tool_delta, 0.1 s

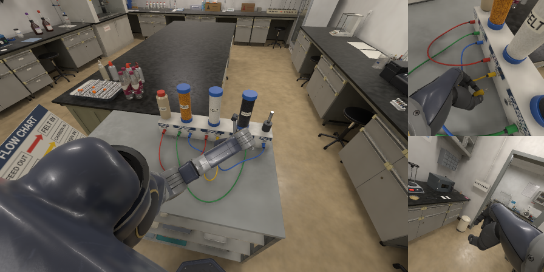R 524 431 -292, 35 84 -42, 17 -50 -85, 15, tips 15 26 124, 15 69 126, 7 43 74, -10 40 66, -22 39 59. L 111 614 522, 36 78 51, 93 -34 -13, 3, tips 17 -34 125, 16 -59 126, 7 -45 62, -10 -43 55, -22 -42 50. Base. Head 39 46. Camera 692, 0 72 69, 100 0 0

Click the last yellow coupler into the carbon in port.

R500500500500500500501t500500501i500500500m500500500r500500500l500500500 L495527518493498505497t501481493i503519492m500501501r499500500l501500500 B500500500
